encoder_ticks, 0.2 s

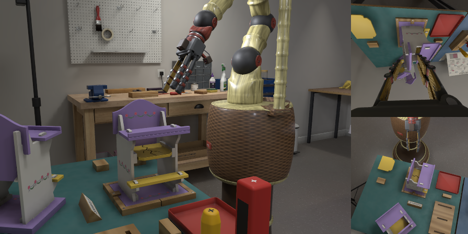R joints -36 -40 58 111 -9 13 25, 428 279 331, 51 33 -79, -38 92 13, 50. Torso joints 257. Camera 639 1286 419, -21 -96 -19, -98 22 0
1636,1594,2711,3306,1941,2201,2329,50,257

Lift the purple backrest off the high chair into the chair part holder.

1650,1594,2719,3308,2052,2161,2444,50,257
